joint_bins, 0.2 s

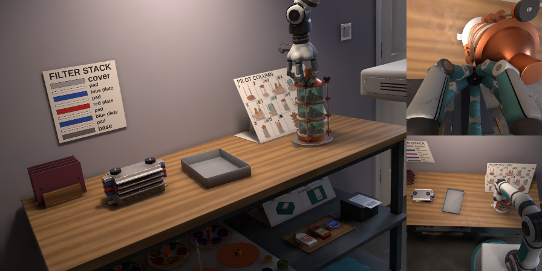R joints -14 17 120 -13 42 161, 512 77 257, 8 -13 -99, -74 -67 3, 20, tips 0 -17 145, 17 -6 145, 12 14 146, -9 15 145, -16 -5 144. Torso joints 797. Base. Camera -537 1117 515, 84 -46 -28, -51 -85 -12

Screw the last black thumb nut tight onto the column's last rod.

129 128 128 130 128 126 7 128 124 130 132 127 131 131 132 132 126 132 132 124 126 131 128 128 128 128
